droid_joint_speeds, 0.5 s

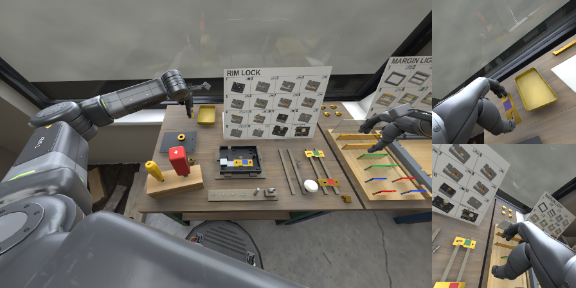R joints 81 71 -72 107 66 -67 39, 516 -356 173, -1 0 -100, 100 -1 -1, 66, tips 15 6 124, 23 88 126, 6 88 126, -10 40 66, -21 39 60. L joints 73 54 -73 99 44 -77 70, 565 309 92, 0 0 -100, -92 -39 0, 57, tips 14 -10 125, 23 -81 125, 6 -83 125, -10 -43 56, -22 -42 51. Torso joints 258. Base. Head 17 51. Camera 99 23 557, 55 19 -82, 30 -95 -2

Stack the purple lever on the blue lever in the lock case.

[0.00, 0.00, 0.00, 0.00, 0.00, 0.00, 0.00, 0.31, 0.000, 0.000, 0.000, 0.000, 0.000, 0.000, 0.000, 0.000, 0.000, 0.000, 0.000, 0.000, 0.000, 0.000, 0.000, 0.09, 0.03, -0.03, 0.47, 0.31, 0.23, -0.62, 0.55, 0.000, 0.000, 0.000, 0.000, 0.000, 0.000, 0.000, 0.000, 0.000, 0.000, 0.000, 0.000, 0.000, 0.000, 0.000, 0.000, 0.000, 0.000, 0.000, 0.00, 0.00]
